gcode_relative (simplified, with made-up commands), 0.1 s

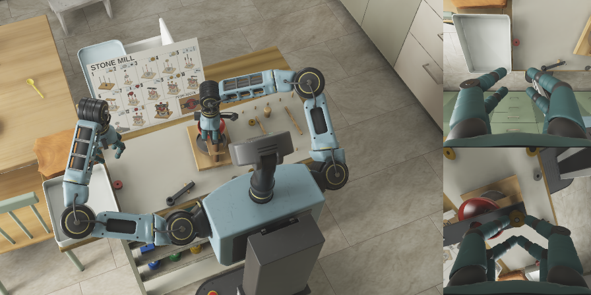R 419 11 191, 0 0 -100, -91 42 0, 20, tips 18 -18 130, 19 18 131, -19 6 126, -19 -5 126. L 403 360 300, 0 -1 -100, 0 -100 1, 31, tips 19 23 131, 19 -24 131, -19 -24 131, -19 24 131. Base. Camera -532 362 1649, 51 -21 -83, -37 -93 1

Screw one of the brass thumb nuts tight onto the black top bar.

T1 G91 G1 X1.5 Y-0.4 Z0.0 A-0.1 B-0.5 C-5.9 S5.2
T2 G91 G1 X0.0 Y0.0 Z0.0 A0.0 B0.0 C0.0 S31.5
